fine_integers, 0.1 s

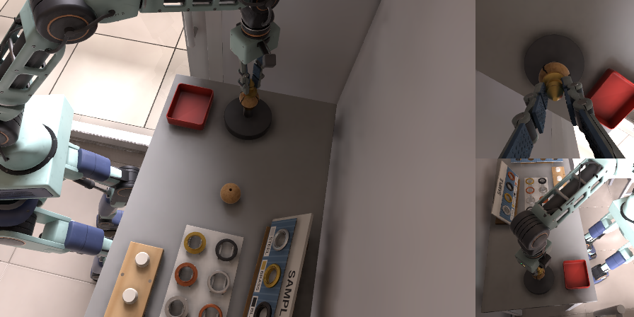R 598 126 174, -1 0 -100, -85 -53 1, 24. Camera 512 -493 952, 5 46 -89, 100 -6 2
59836,12620,17354,27440,-15140,-92,2353

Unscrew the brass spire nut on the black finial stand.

59828,12713,17546,30239,-8493,-87,0
